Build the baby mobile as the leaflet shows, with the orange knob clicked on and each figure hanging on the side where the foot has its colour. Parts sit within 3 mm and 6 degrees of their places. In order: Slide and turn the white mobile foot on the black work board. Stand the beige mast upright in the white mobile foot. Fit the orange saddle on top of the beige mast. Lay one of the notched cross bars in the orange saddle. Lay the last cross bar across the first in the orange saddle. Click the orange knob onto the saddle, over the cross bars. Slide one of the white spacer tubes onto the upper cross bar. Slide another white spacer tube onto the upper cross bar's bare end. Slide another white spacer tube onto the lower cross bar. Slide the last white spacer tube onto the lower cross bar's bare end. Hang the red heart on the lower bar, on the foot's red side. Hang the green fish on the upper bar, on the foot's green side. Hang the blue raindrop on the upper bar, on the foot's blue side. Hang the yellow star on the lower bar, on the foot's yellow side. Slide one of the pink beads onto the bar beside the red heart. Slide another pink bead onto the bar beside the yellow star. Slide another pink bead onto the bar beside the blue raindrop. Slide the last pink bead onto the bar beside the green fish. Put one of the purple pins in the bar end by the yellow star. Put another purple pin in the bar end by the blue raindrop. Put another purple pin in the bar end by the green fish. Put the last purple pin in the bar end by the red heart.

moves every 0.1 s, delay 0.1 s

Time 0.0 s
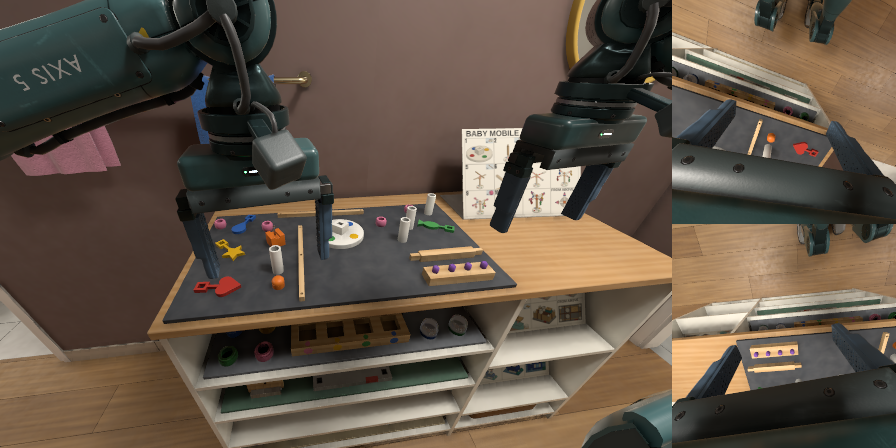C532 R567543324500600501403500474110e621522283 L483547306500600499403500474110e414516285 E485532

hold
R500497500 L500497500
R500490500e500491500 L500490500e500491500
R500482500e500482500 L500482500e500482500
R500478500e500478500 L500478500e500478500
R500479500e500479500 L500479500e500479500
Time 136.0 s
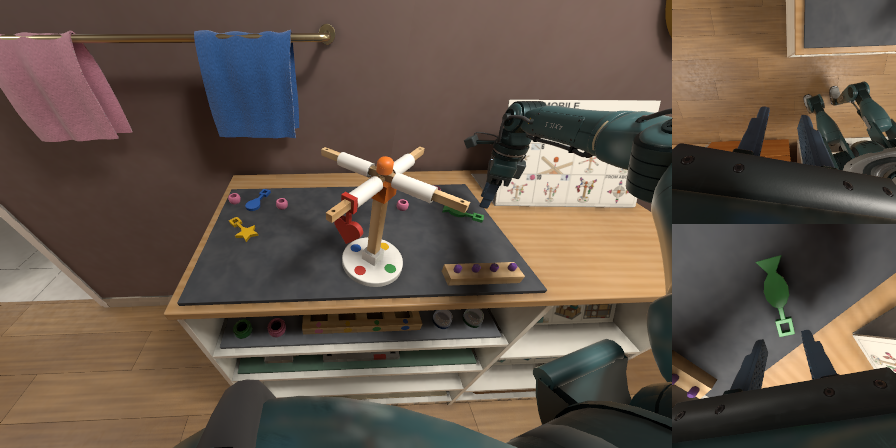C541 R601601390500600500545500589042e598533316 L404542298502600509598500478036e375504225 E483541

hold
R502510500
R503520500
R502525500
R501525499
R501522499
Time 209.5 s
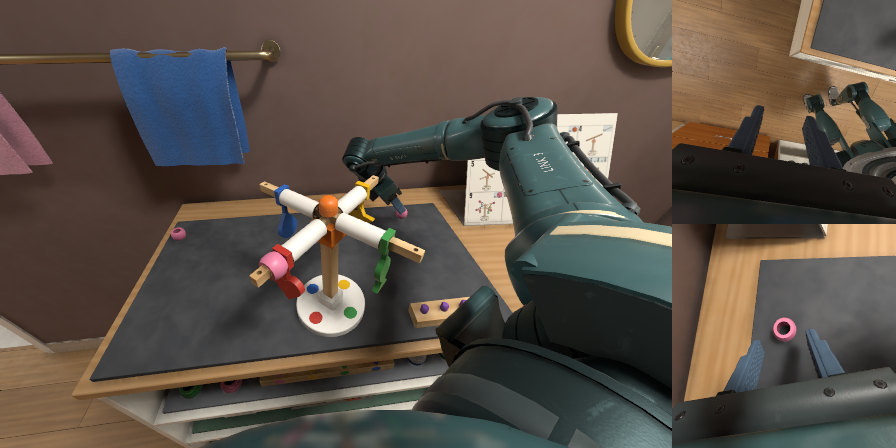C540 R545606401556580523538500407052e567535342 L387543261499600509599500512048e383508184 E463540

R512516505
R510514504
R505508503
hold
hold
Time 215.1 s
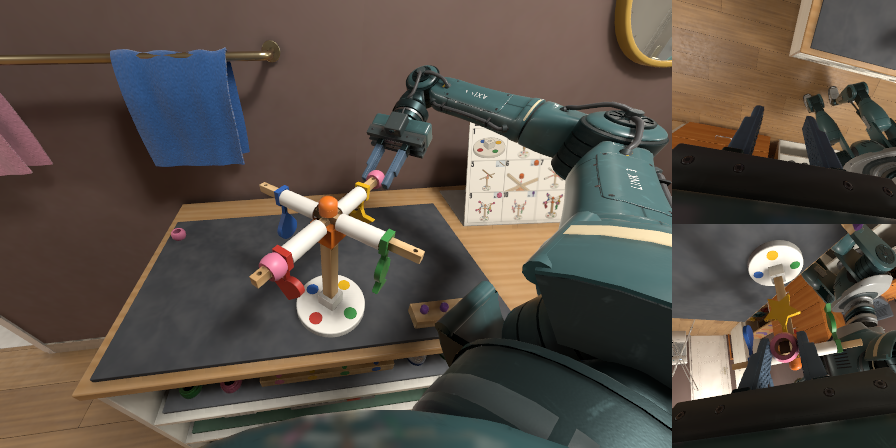C540 R519562356453561436581500441031e589535331 L387543261499600508599500512048e383508184 E463540

R491500487
R495500493
hold
hold
R500500500500500500517
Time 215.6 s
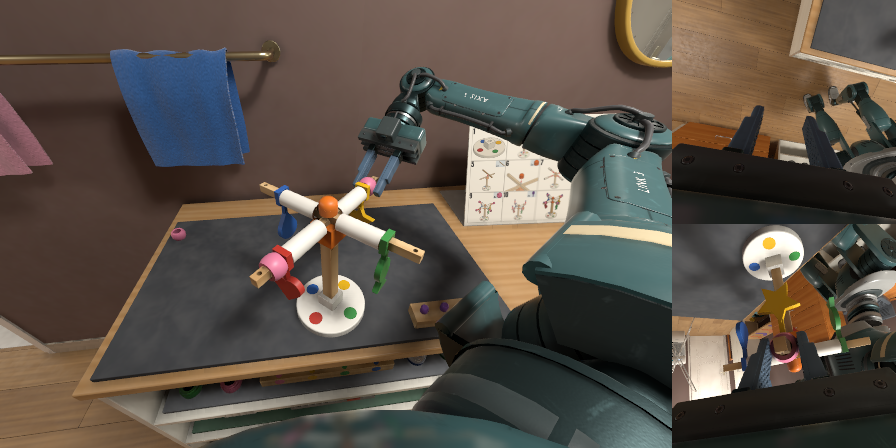C540 R514562350453561436581501442031e590535330 L387543261499600508599500512048e383508184 E463540

R500500500
hold
hold
hold
hold
R506493508
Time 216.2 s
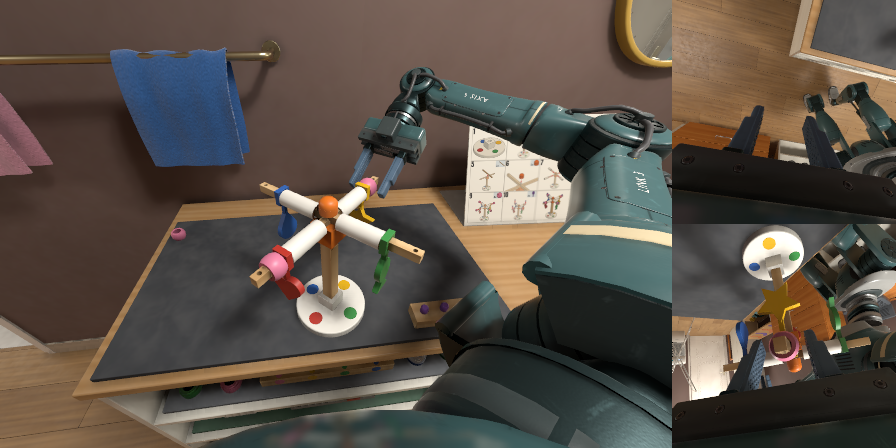C540 R514562350453561436581501442048e590535330 L387543261499600508599500512048e383508184 E463540

R511485516
R511482514501498499500
R508483506503495498500
R503483495506491496500e493488503
R498484485510487494500
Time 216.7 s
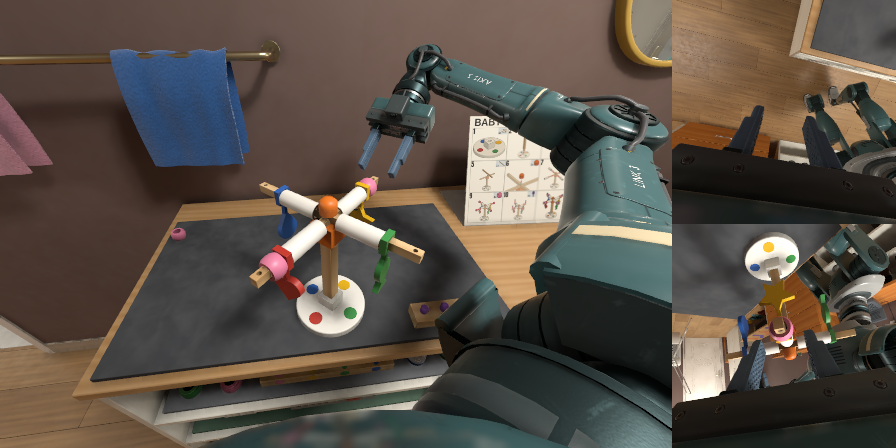C540 R519553355458564436584501446048e588533332 L387543261499600508599500512048e383508184 E463540

R494481474514481493500
R491478467518476493500
R488478464520474494500
R486479464520474496500
R485483468519474498500
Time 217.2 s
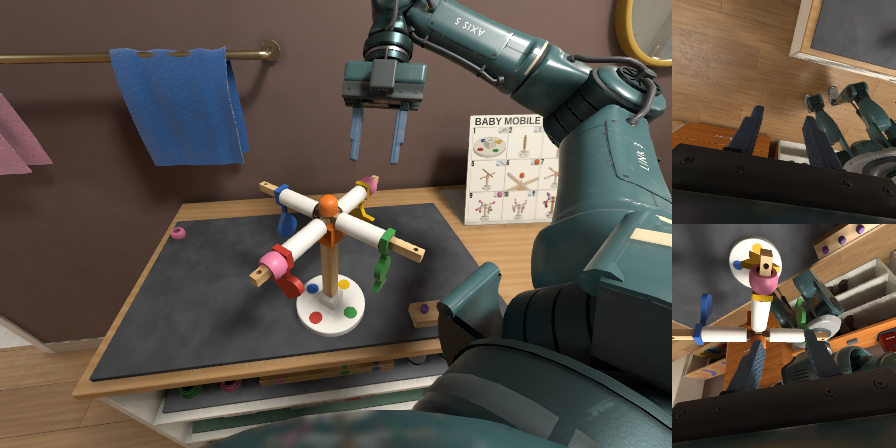C540 R514542338491586450599501484048e582524334 L387543261499600508599500512048e383508184 E463540

R485488474518474500500
R485494483516474502500e483479501
R486499492514473503500e488479498
R489504504512472505500e493482496
R491507514510471506500e497492498
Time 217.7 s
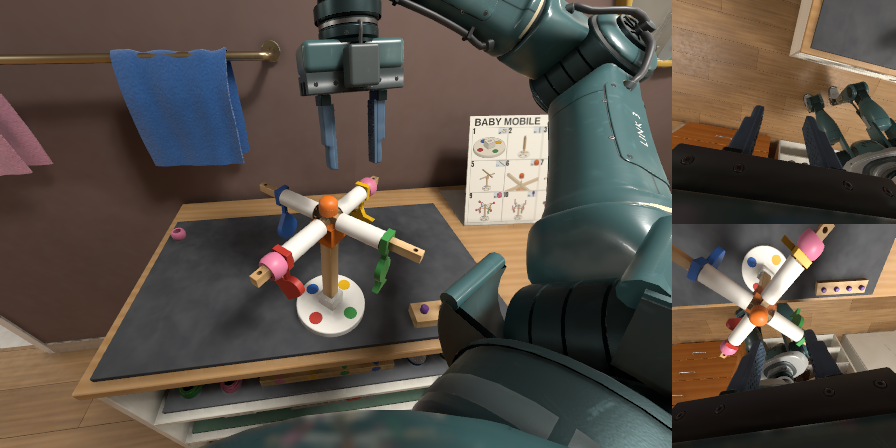C540 R506538329507598480594500535048e572512335 L387543261499600508599500512048e383508184 E463540

R493509522510469507500e499502501
R494509527509468508500e503509502
R496507530508469508500e506511502
R497506530507471508500e508511501
R498505525505476507500
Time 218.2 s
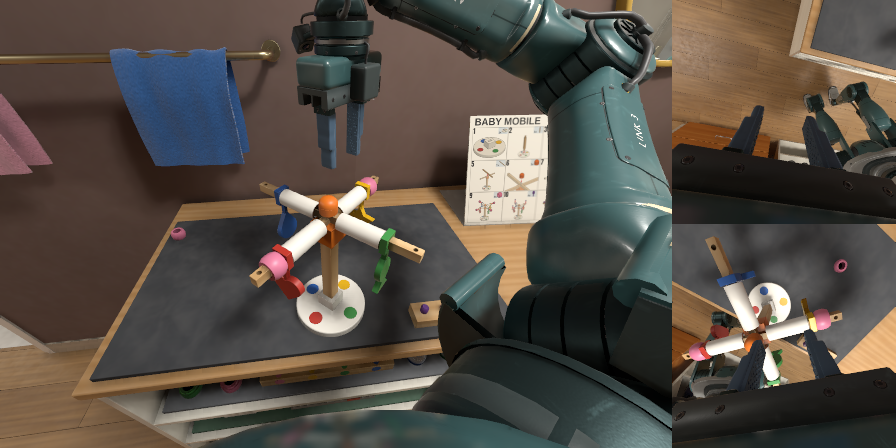C540 R503542341501600499563500578048e572513335 L387543261499600508599500512048e383508184 E463540

R498503517503483506500
R499501509501491503500
hold
hold
hold
hold
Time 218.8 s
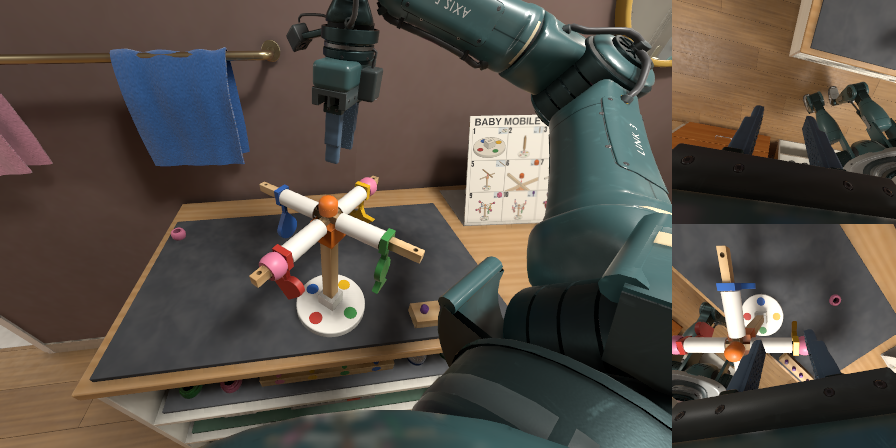C540 R502543349492600503539500592048e575517335 L387543261499600508599500512048e383508184 E463540

hold
B500502494
B501506484
B502510472
B502513462
B503517452
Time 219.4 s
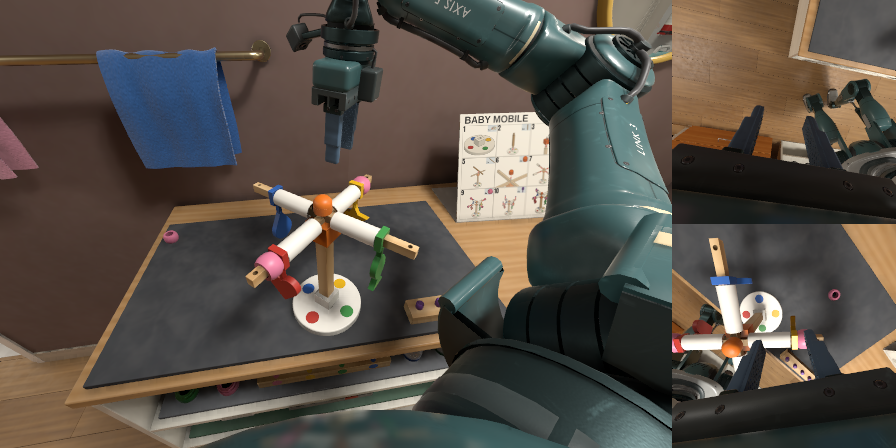C540 R502543349492600503539500592048e575517335 L387543261499600508599500512048e383508184 E463540

B503520443
B504522435
B505523430
B505525427
B505526423
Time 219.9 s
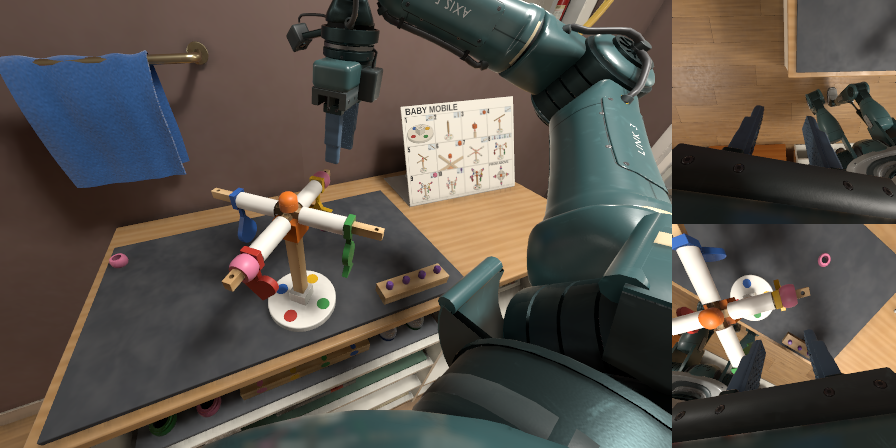C540 R502543349492600503539500592048e577517333 L387543261499600508599500512048e380508187 E463540

B505526424
B505525425
B505525427
B504523433
B504521439
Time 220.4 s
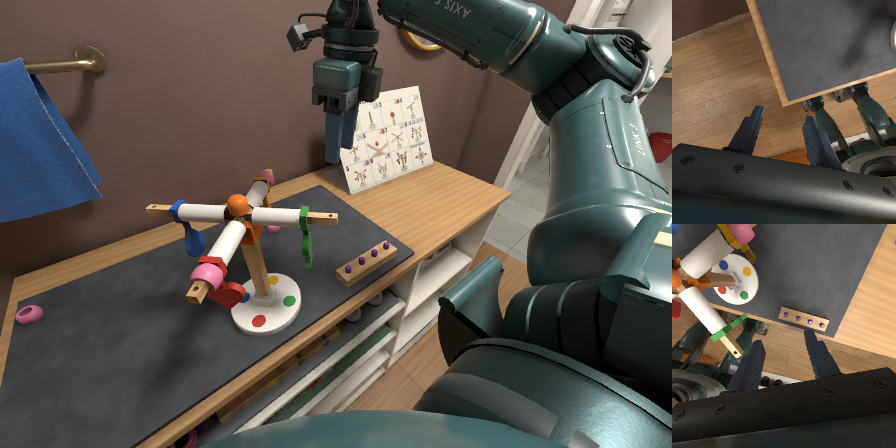C540 R502543349492600503539500592048e575517335 L387543261499600508599500512048e383508184 E463540

B503518446
B503515455
B502512466
B501507478
B500503489
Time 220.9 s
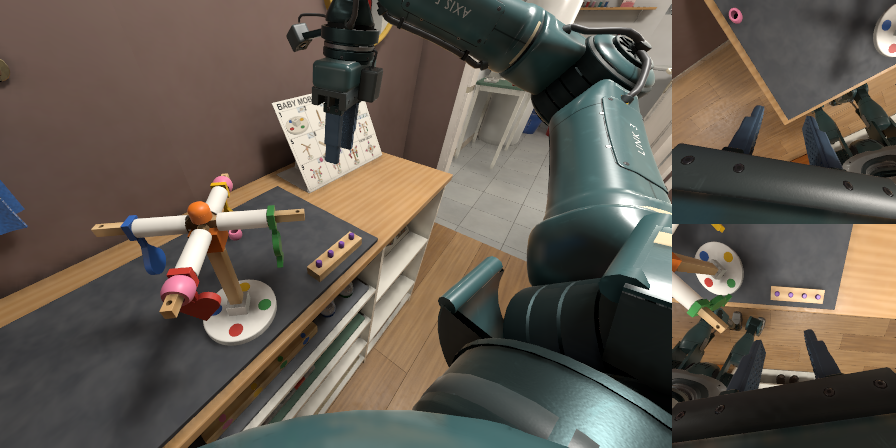C540 R502543349492600503539500592048e575517335 L387543261499600508599500512048e383508184 E463540

hold
hold
hold
hold
hold
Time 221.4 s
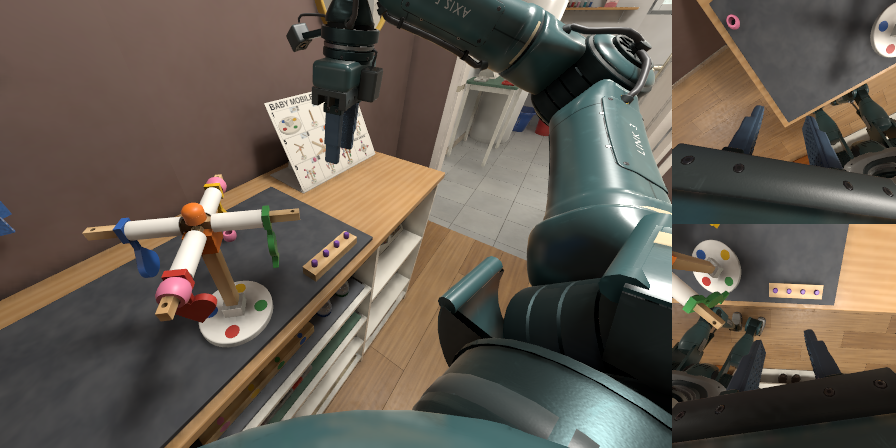C540 R502543349492600503539500592048e575517335 L387543261499600508599500512048e383508184 E463540

E509500
E534499
E567498
E599498
E617497
E620497
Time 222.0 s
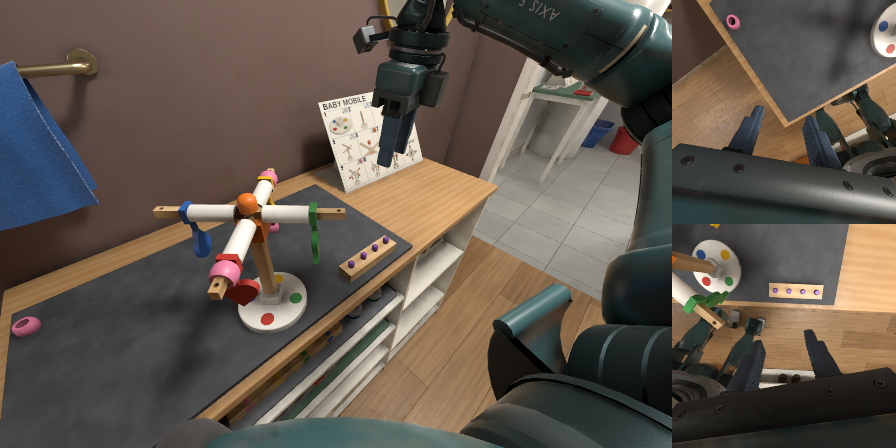C540 R530543345493600505560500580048e597517315 L398543287501600508599500488048e375508213 E477539

E605498
E574499
hold
hold
hold
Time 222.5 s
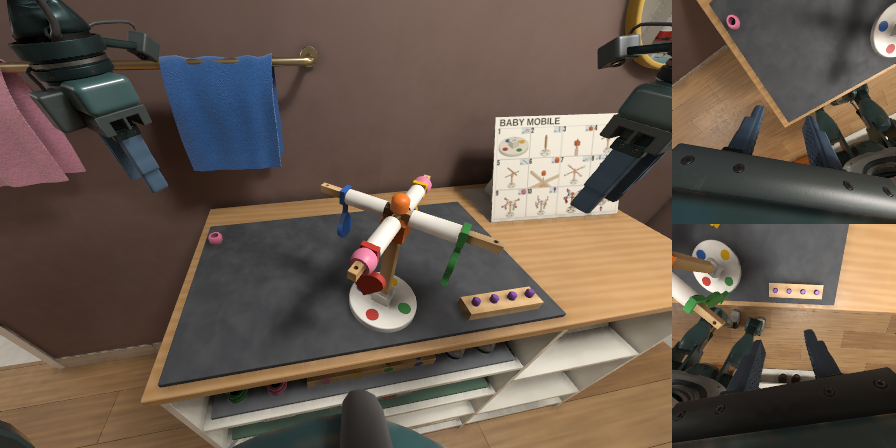C539 R582544316497600507591500541048e627517257 L438543330505600507581500442048e383508276 E506539

hold
hold
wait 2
L496510508502501498500
L492522516504503497504
L488534525507504495500
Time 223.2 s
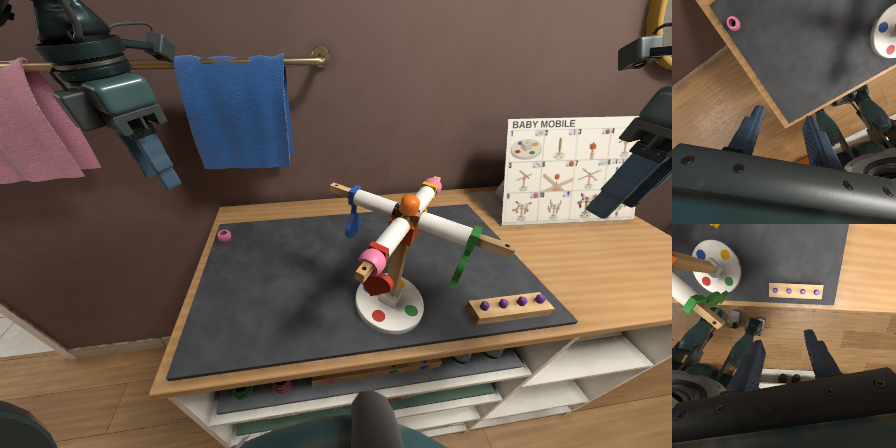C539 R584544315497600508592500539048e627517255 L440545332506599508580500439048e383510278 E507539

L486542532509505493500
L484545534509506492500
L484546535509506492500
L484547535510506492500e493521497
L483547535510506491500e495518498
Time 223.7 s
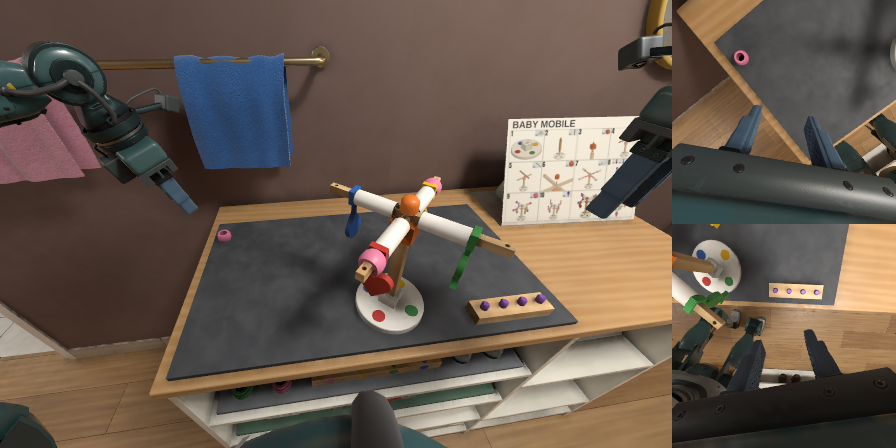C539 R584544315497600508592500539048e627517255 L432567349520596521573499432052e377523277 E507539

L483547535509506491500e498516502
L484547535509506491500
L485544534509506491500
L485541532508505492500
L487534526507504493500
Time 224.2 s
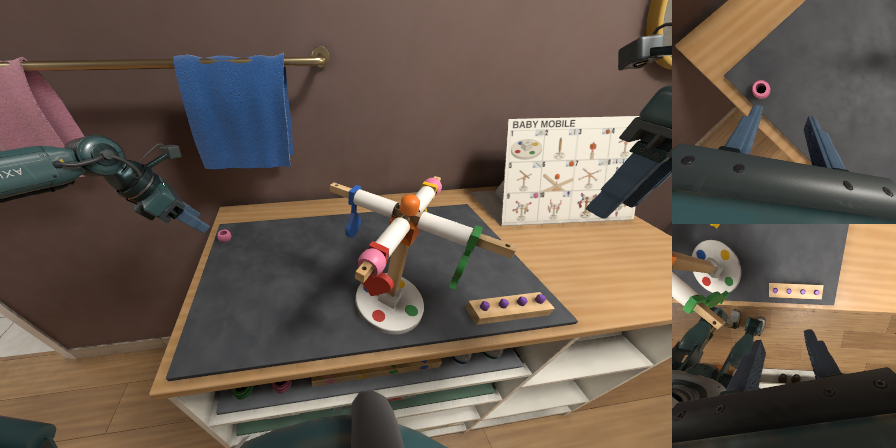C539 R584544315497600508592500539048e627517255 L424592368539586532565499424052e377532280 E507539

L491524518505503495500
L495512510503501497500
L499503504
hold
hold
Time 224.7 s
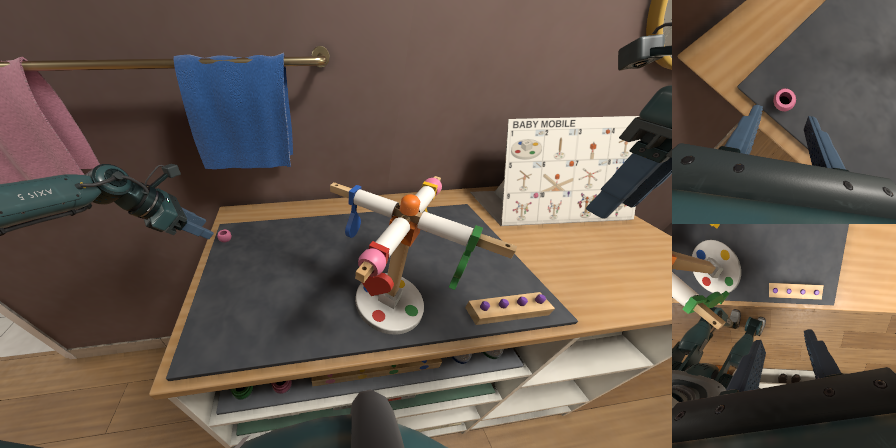C539 R584544315497600508592500539048e627517255 L420603377548580537561500421052e380539285 E507539

hold
hold
L501500499
hold
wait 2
L505507504
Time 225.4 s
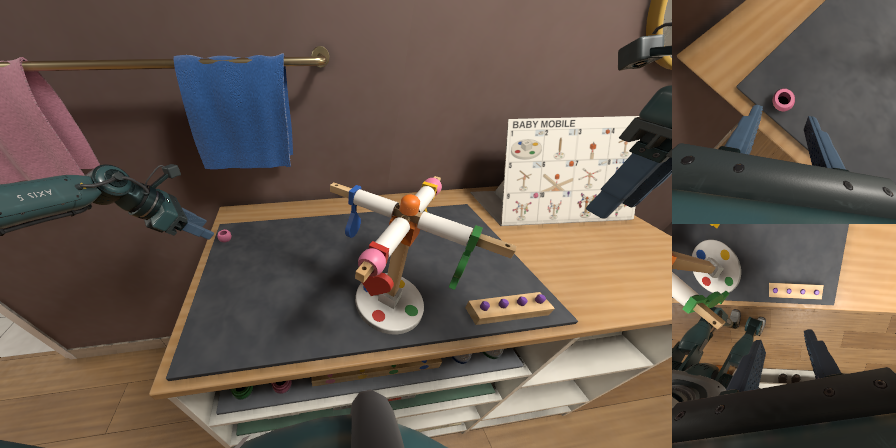C539 R584544315497600507592500539048e627517255 L420603376548580537561500421052e380539285 E507539

L511514509
L514518511500500499500
L513518510
L511517508
L509514507
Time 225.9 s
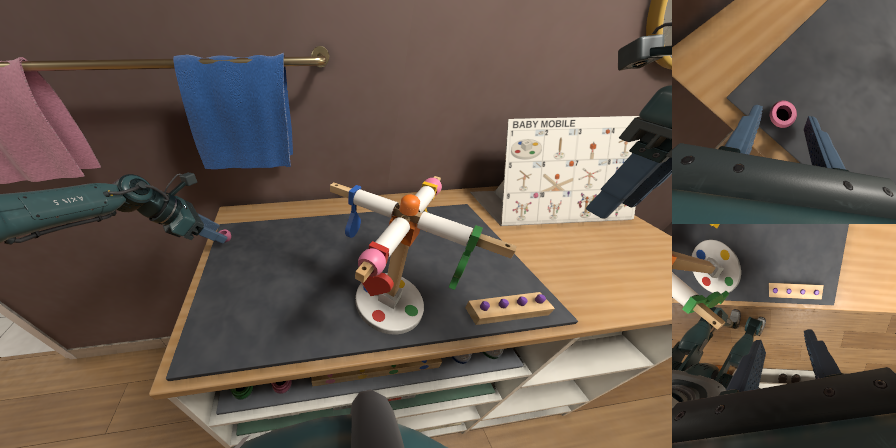C539 R584544315497600507592500539048e627517255 L426611381548579537561499421052e384542291 E507539

L505508504
hold
hold
L499500500500500500460
L500500500500500500460
L500500500500500500460
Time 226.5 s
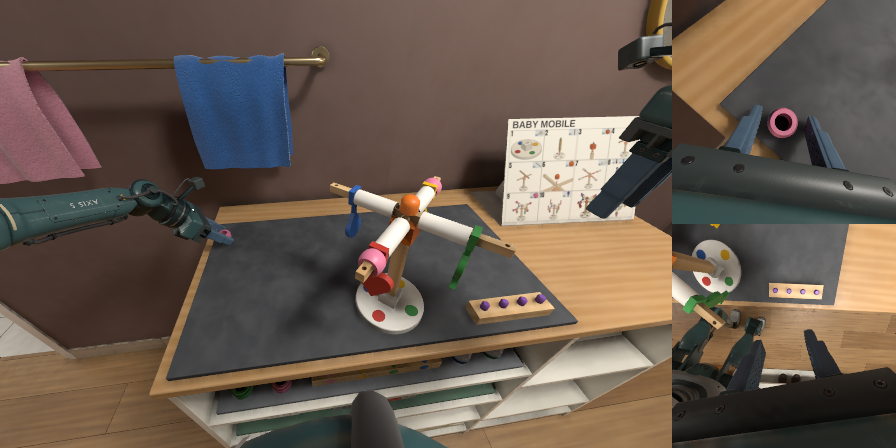C539 R584544315497600507592500539048e627517255 L428614383548579537561499421049e387544293 E507539

L500500500500500500460
hold
hold
hold
hold
L500490500
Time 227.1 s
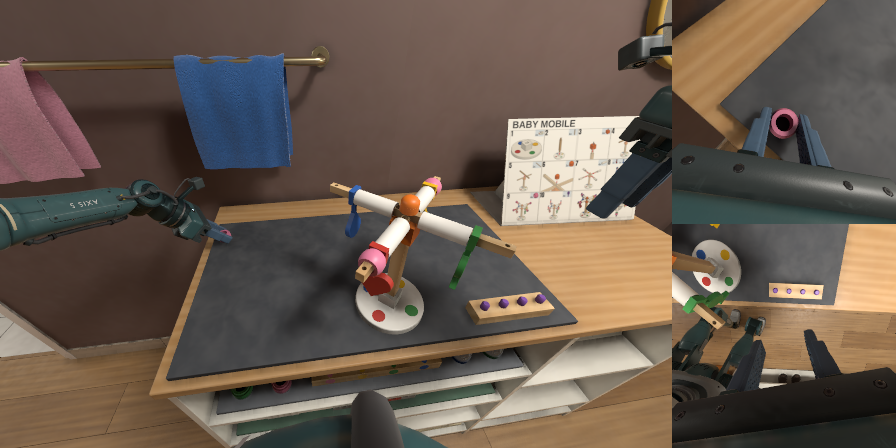C539 R584544315497600507592500539048e627517255 L428614383548579537561499421031e387544293 E507539

L500480499499499501500
Re500500500 L502480497497496503500e499481499
L504484494494493506500
L509485490490488510500
L512484486487483513500e509476507
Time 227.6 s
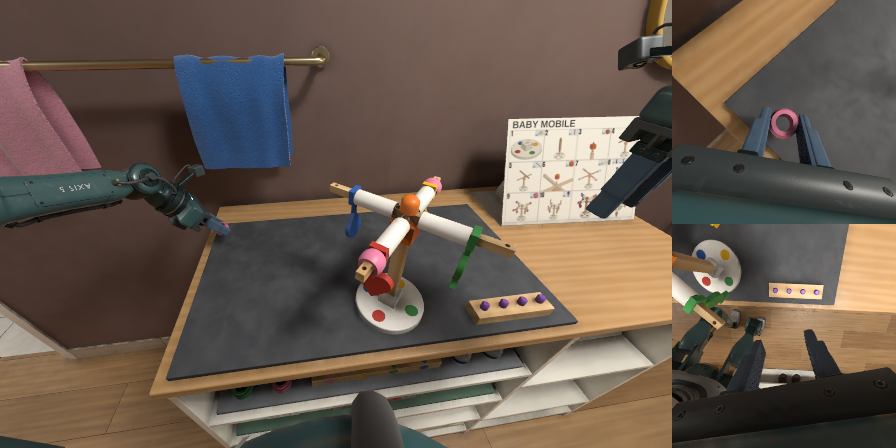C539 R584544315497600507592500539048e627517255 L429606380540585535568498427031e386536293 E507539

L516482484484480514500e514481511
L520482483482477513500e522480517
L525483482481475511500e530477521
L529484481481474510500
L533484482480474507500
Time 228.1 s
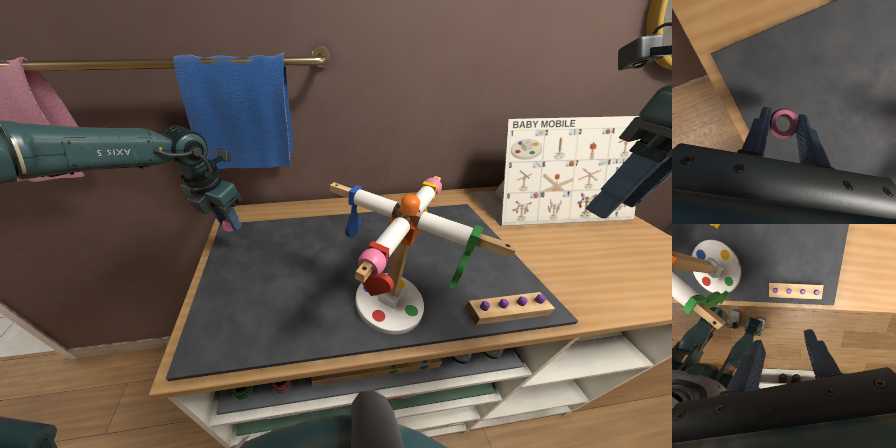C539 R584543315497600507592500539048e627517255 L440596371507599514592499461031e396524300 E507539

L536484482479474505500
L537485483479474503500
L539484484480474501500
L540483485480474498500
L540483486480474496500
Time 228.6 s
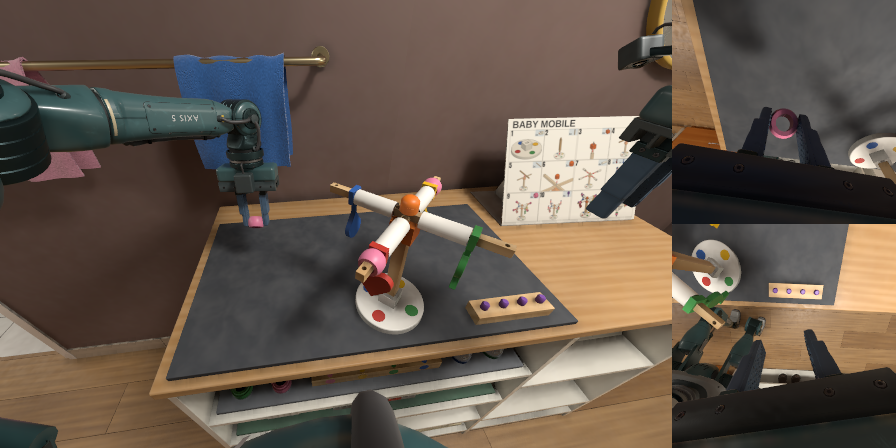C539 R584543315497600507592500539048e627517255 L460587361503597476599500510031e417519311 E507539

L539483489481474494500
L539482490482474493500
L538480492482474491500
L537479494483474489500
L535479496484475487500e494505499
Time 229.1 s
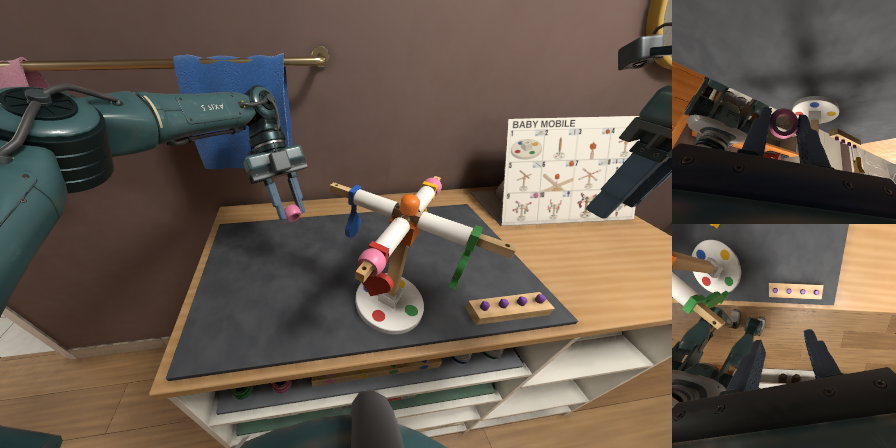C539 R584544315497600507592500539048e627517255 L482577355534581452582500557031e428524316 E507539

L532479497486477486500e488502497
L525482499490481488500
L516487500493487492500
L508493500496493495500
hold
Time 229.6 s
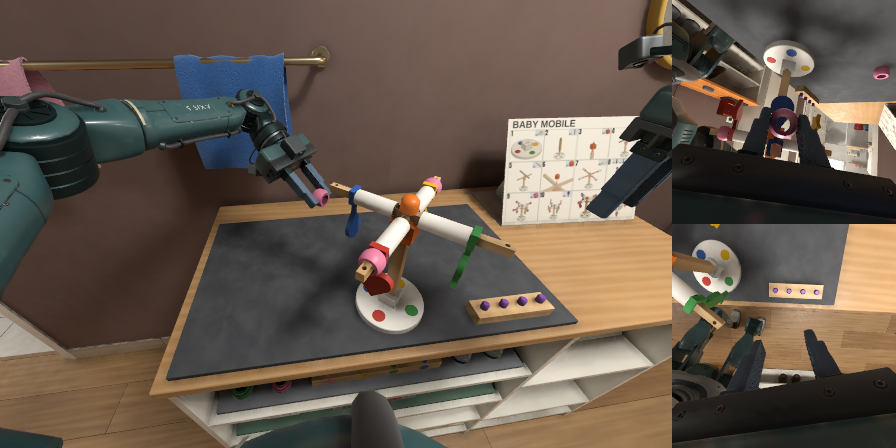C539 R584543315497600507592500539048e627517255 L495567354564561454558501581031e423526315 E507539

hold
hold
hold
L500501500
hold
L500501500
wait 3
L501492499
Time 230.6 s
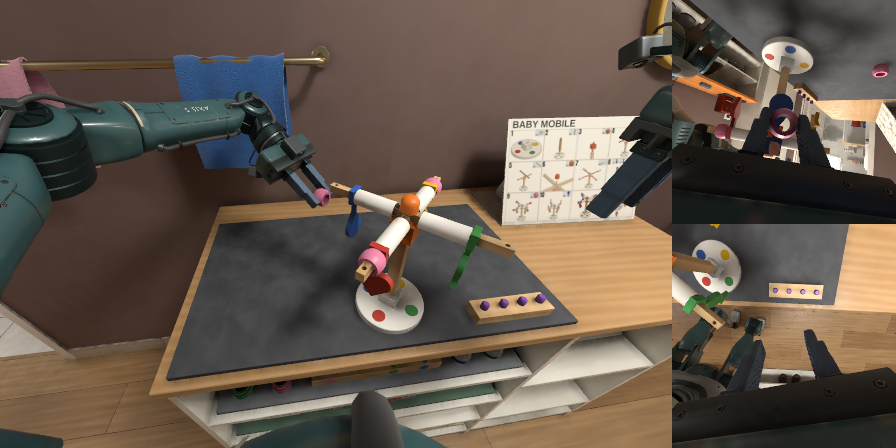C539 R584543315497600507592500539048e627517255 L496567354566560454557500582031e422526315 E507539

L502483498
L502480498
L503483497
L505491496
L507496495500500499500
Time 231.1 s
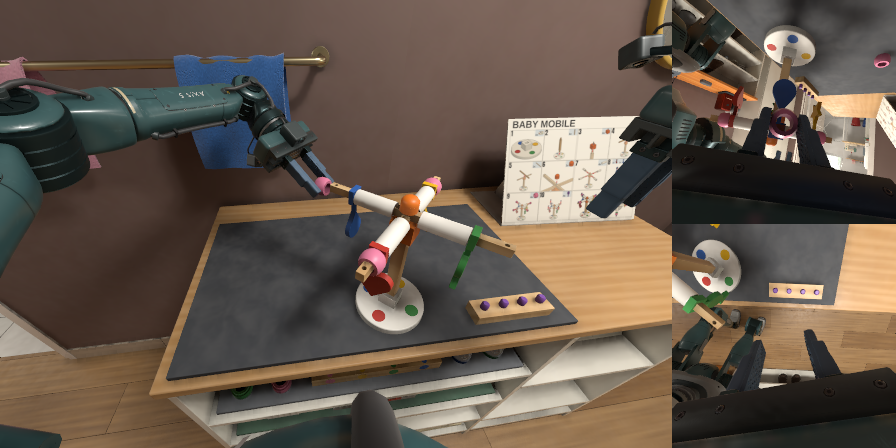C539 R584543315497600507592500539048e627517255 L496561354566560454557500582031e422523314 E507539

L508498495
L507499496
L504500497
hold
hold
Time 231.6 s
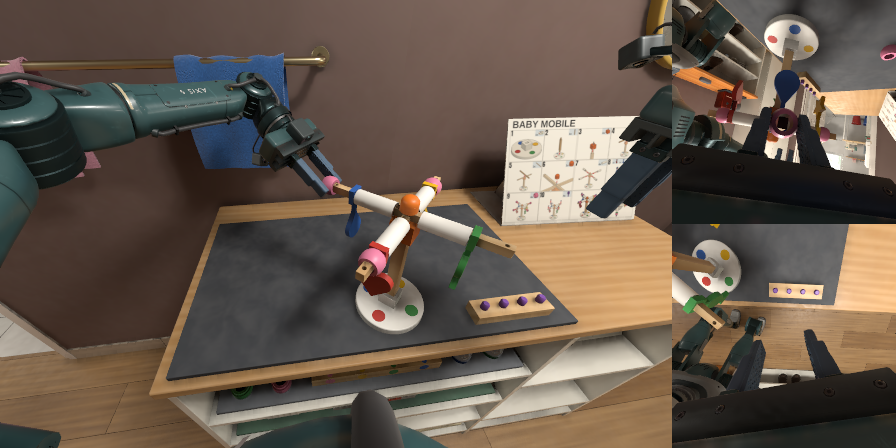C539 R584543315497600507592500539048e627517255 L500559351566559454557500582031e422522314 E507539

hold
L508500495
L516500490
L517500489
L513500492
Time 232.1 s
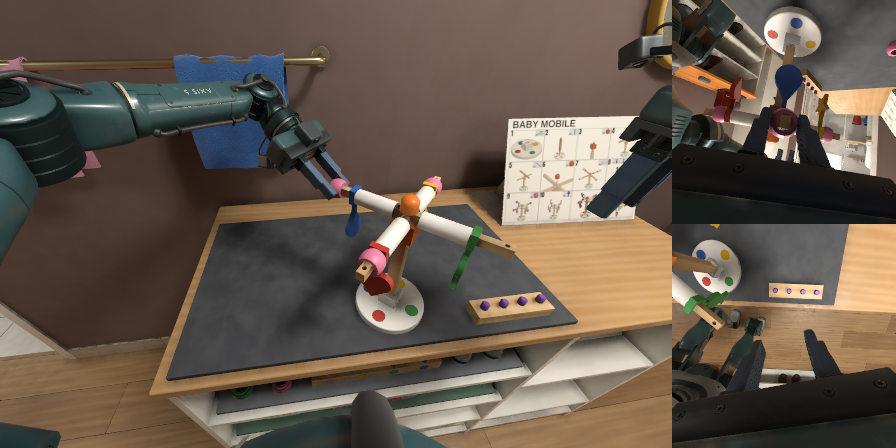C539 R584543315497600507592500539048e627517255 L504559348566559454557500582031e422521314 E507539

L506500496
hold
L500499500
hold
L500500500
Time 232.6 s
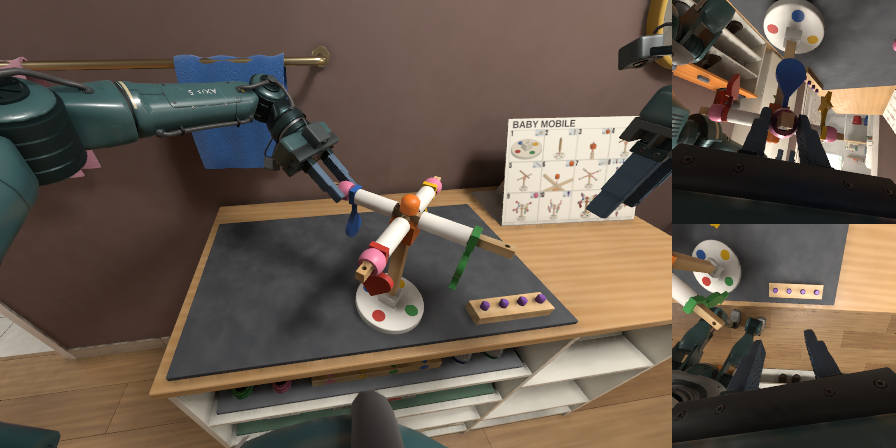C539 R584543315497600507592500539048e627517255 L507559346566559454557500582031e423521314 E507539

hold
L500500500500500500517
hold
hold
hold
hold
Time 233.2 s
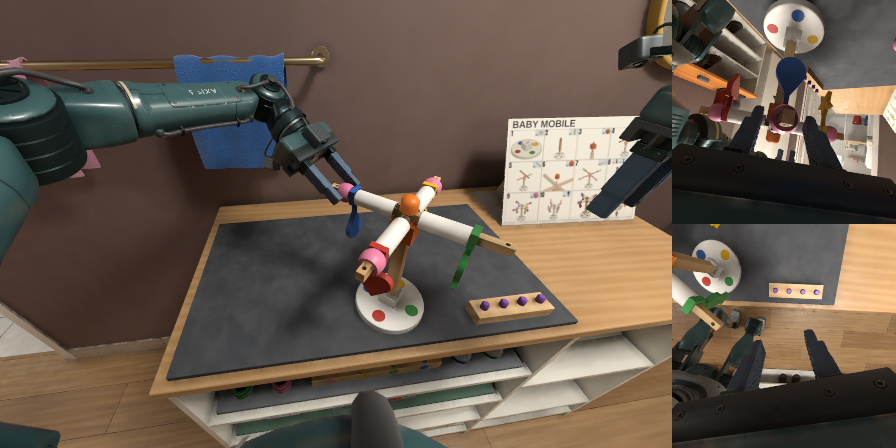C539 R584543315497600507592500539048e627517255 L507559346566559454557500582048e423521314 E507539

hold
R499501502 L498499501
R496509510502498501500 L491493506
R493518519504496502500 L484486511
R488528530507493503500 L480484510500502501500
R485535539509491505504 L478486506502505503500
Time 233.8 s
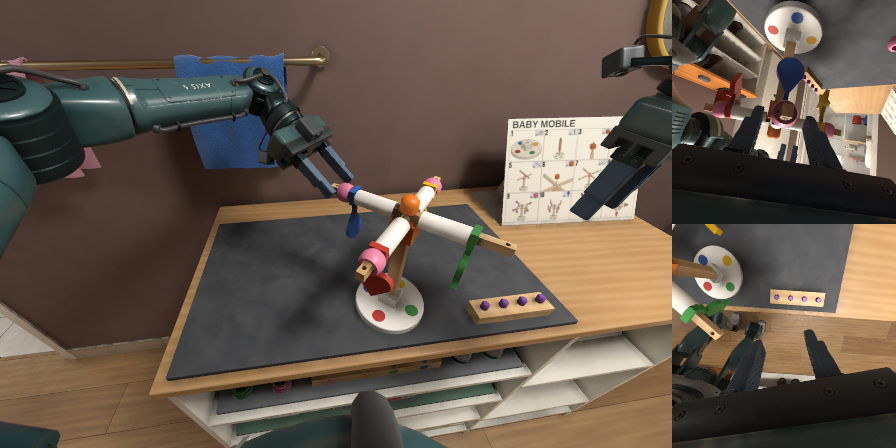C539 R582547319495599510591500542048e627518256 L503556349566559454557500582048e422520313 E507539

R484538543509491506500 L476491500505510506500
R483539545510491506500 L472494493507515508500
R482540546510490506500e492514521 L465495488510521511500
R482540545510490507500e491515521 L459495485513526512500
R482539544509490507500 L458495485516528511500
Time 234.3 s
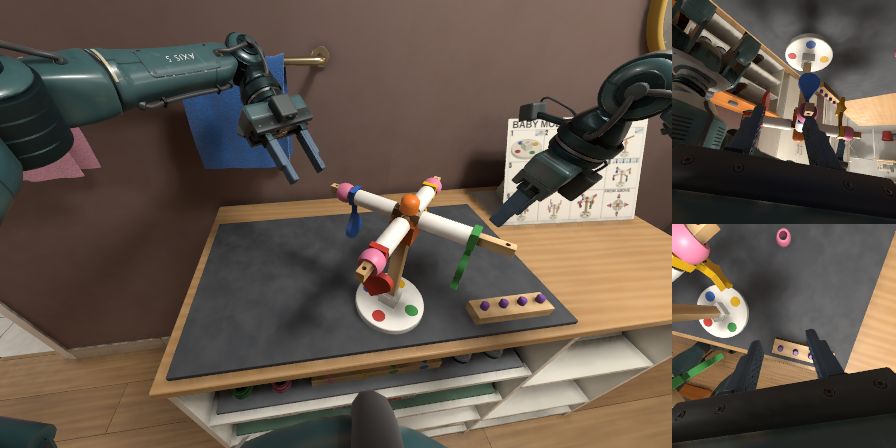C539 R573568342482595524582500558052e624526267 L488551347546572448575500566048e423515312 E507539

R482539544509490507500 L458495486517529510500
R482540545509491508500 L460495487517530508500e482480483
R482538544509491508500 L463496488517529505500
R483537543508491508500 L465496488518529503500
R484535540508492508500 L467496489517530501500
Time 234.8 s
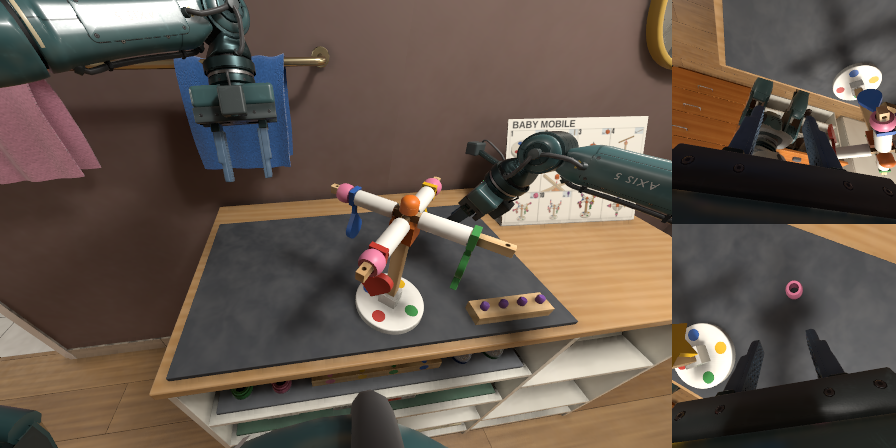C539 R563590367464587533569501572052e615538280 L465548340507592462598499517048e413505303 E507539

R487528533506493506500 L468495489517530499500
R490520523505495505500 L469494489517530497500
R494509512 L470492488516528495500
R499503504 L473491488515527494500
L478492491512522495500
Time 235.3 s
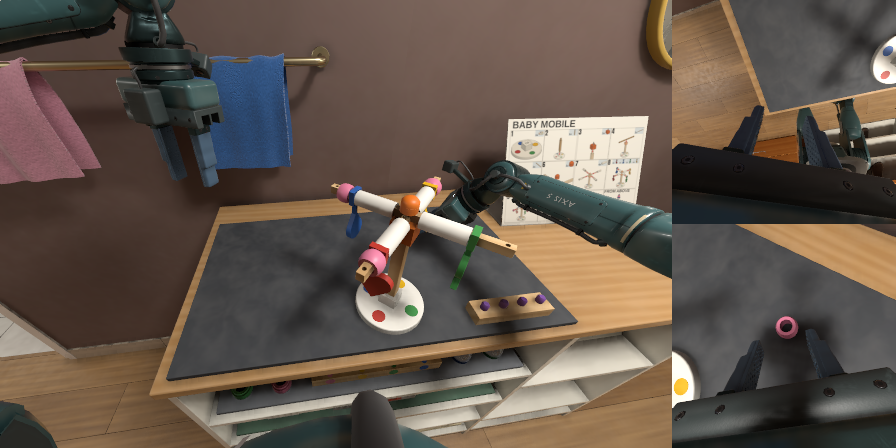C539 R557604381452580536561500580052e604550290 L448545334498600494592499462048e393507289 E507539

R501500500500500500500 L484494493508515496500
L492497497503508497500
L498499499
hold
hold
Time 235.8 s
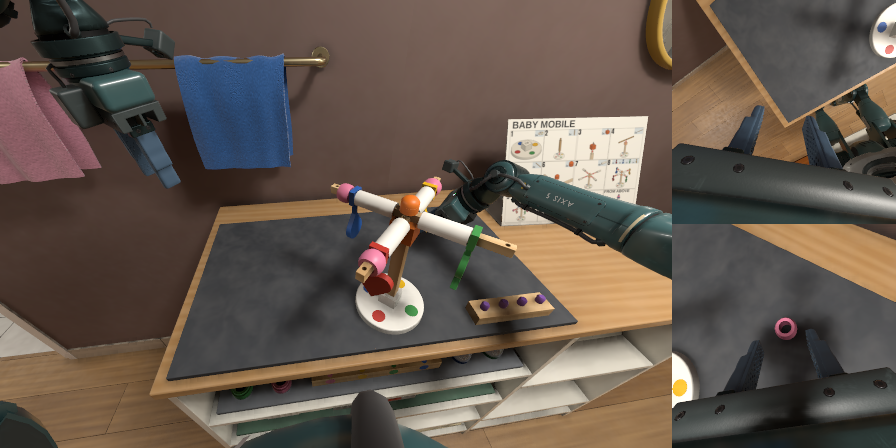C539 R557604382452580536561500580052e604551290 L440543331505600507580500440048e383512280 E507539

hold
hold
R496508504
R492516507500500499500
R489521509
R489520509
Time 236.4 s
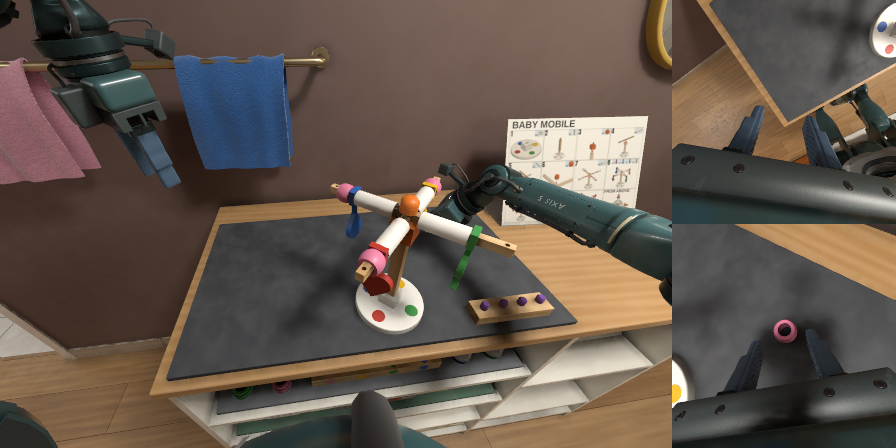C539 R556607383452580536561500580052e601552291 L441543331505600507580500440048e383512281 E507539

R490518508
R493514507
R496508503
hold
hold
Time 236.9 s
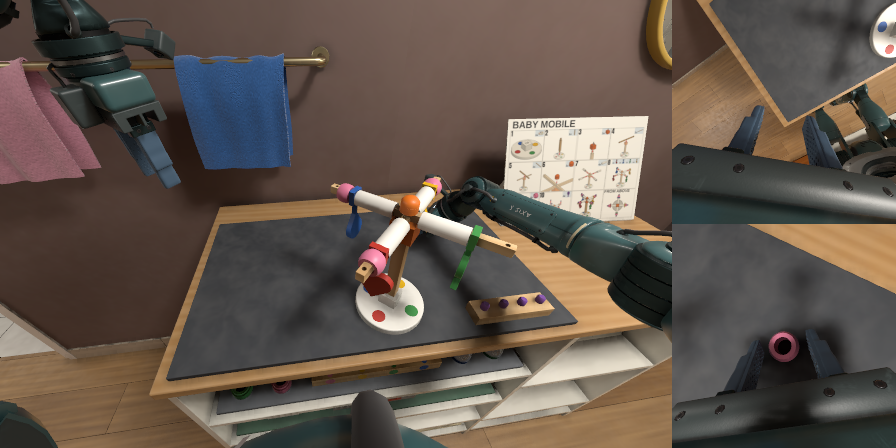C539 R551616387453580536560500580052e594557295 L441543331505600507580500440048e383512280 E507539

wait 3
R500499501
hold
R500499500
hold
hold
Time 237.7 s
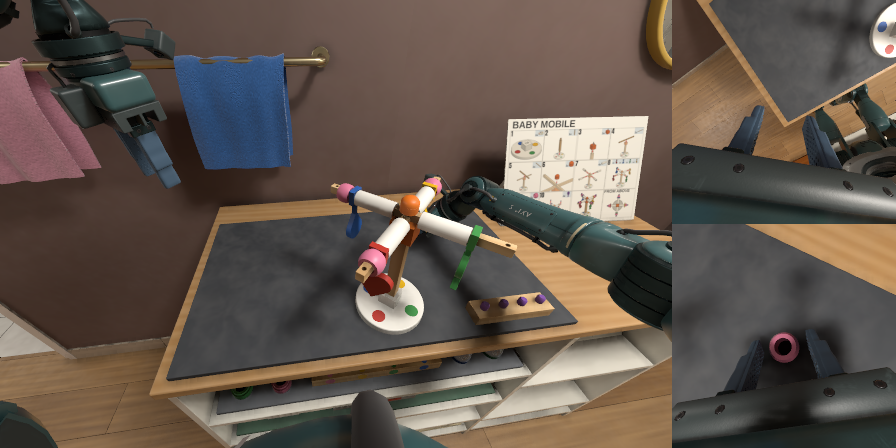C539 R551615387453580536561500580052e594557295 L441543331505600507580500440048e383512281 E507539

hold
R500500500500500500460
R500500500500500500460
R500500500500500500460
R500500500500500500460
hold
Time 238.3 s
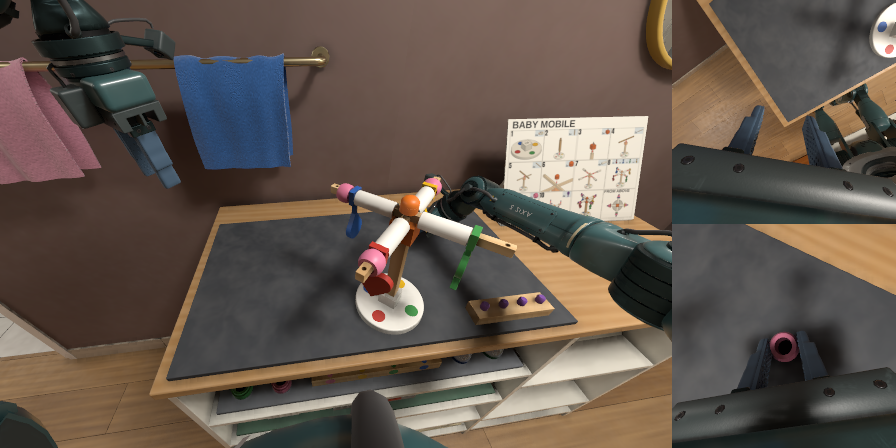C539 R551615387453580536561500580032e594557295 L441543331505600507580500440048e383512281 E507539

hold
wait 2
R501489499
R503477498500501500500
R510471495500503500500
R517471490500505500500
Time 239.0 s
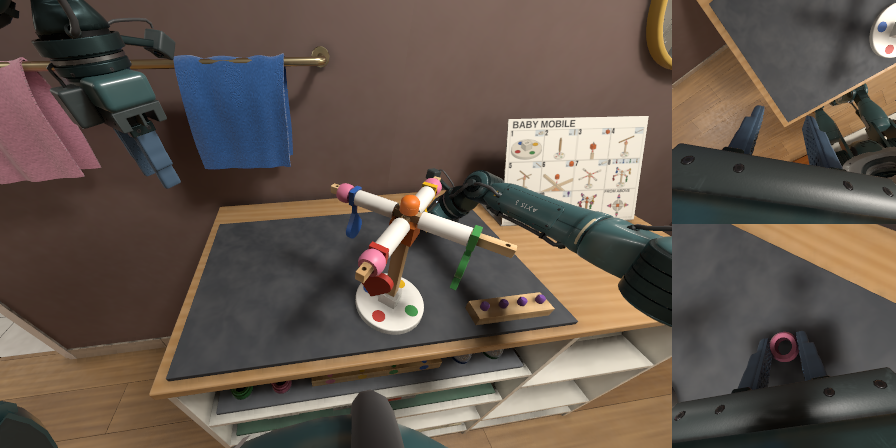C539 R552612387453580537561499579031e596554294 L441543331505600507580500440048e383512280 E507539

R526467484499510499500
R532462478497516497500e535466476
R533460473493522495500 Le500497498
R532461470489527494500
R530464469487529493500 L500500500501500500500
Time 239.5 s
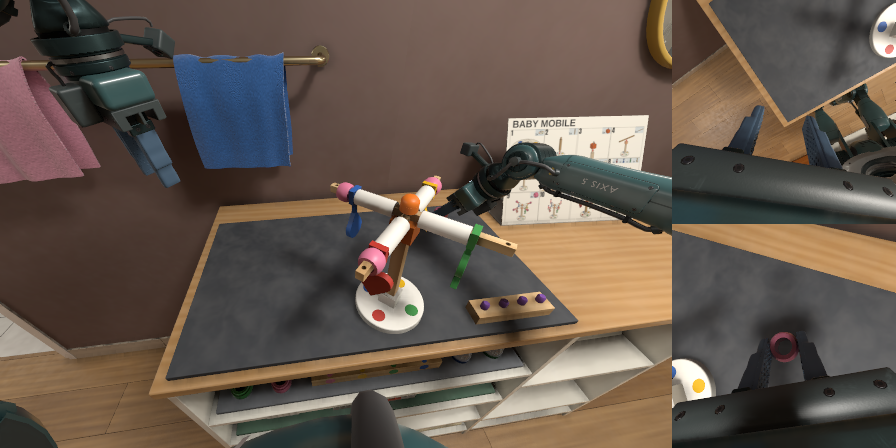C539 R564593378464583544576499565031e613538283 L440542331505600507580500440048e383512280 E507539

R527468469485530493500
R522472470484530495500
R519474470483531496500
R516476469482531498500
R512478470482530500500
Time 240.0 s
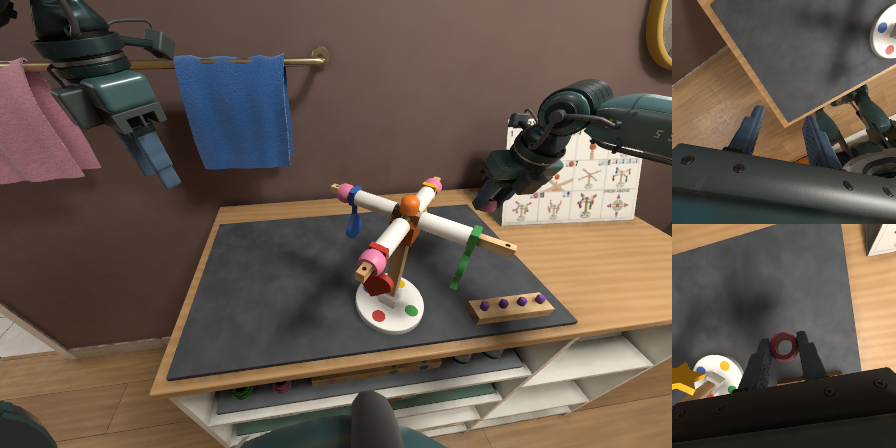C539 R580573360497596529600500508031e616523277 L441543331505600507580500440048e383512280 E507539

R509480471483530502500
R508481471483530504500
R506482471483530506500
R503483472484530508500
R501484473485530510500
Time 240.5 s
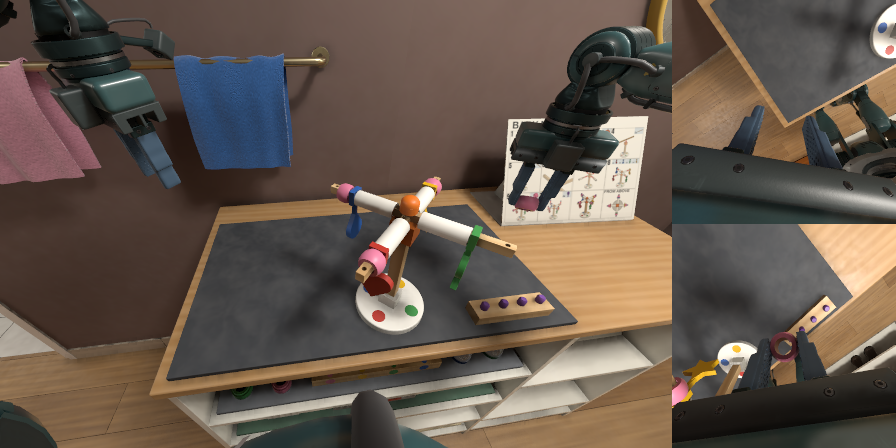C539 R585563343499600498588500453031e615517276 L441543331505600507580500440048e383512280 E507539

R499486473487529512500
R498488474489529513500
R496489475490530514500
R494490477491530515500e518505472
R493492478493530516500e520509467
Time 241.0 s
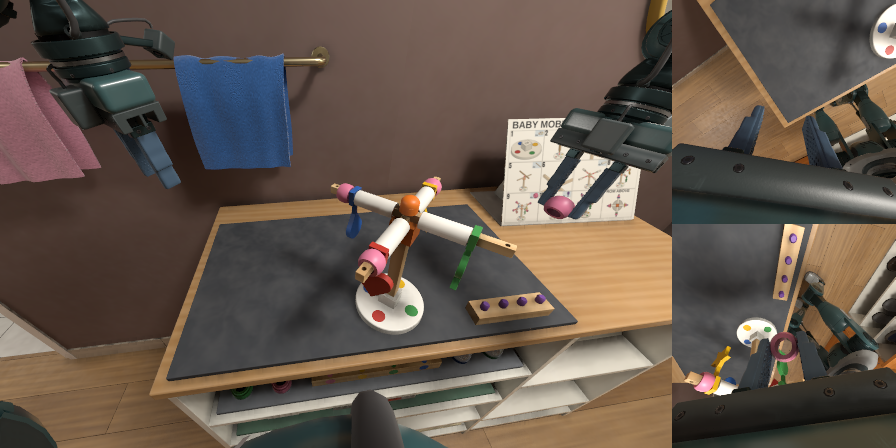C539 R584555329470594484548501412031e622519267 L440543331505600507580500440048e383512280 E507539

R491494479496529516500
R490496479497530517500
R488500481499529517500
R486504481501530516500
R484509482503528515500
